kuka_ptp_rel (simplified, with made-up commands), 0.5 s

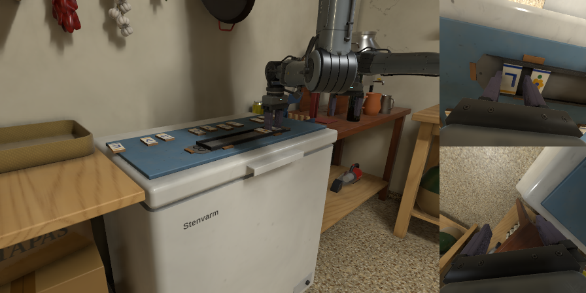R joints 14 -7 -29 80 6 -96 24, 463 -15 64, 0 0 -100, 0 100 0, 94. L joints -13 1 3 106 26 -93 11, 346 304 28, 0 0 -100, -64 77 0, 45. Torso joints 594. Base. Camera -629 492 271, 95 2 -31, 2 -100 0

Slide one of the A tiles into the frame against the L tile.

L: PTP_REL {A1 0.00, A2 1.33, A3 -0.95, A4 2.14, A5 0.32, A6 -2.40, A7 0.98}
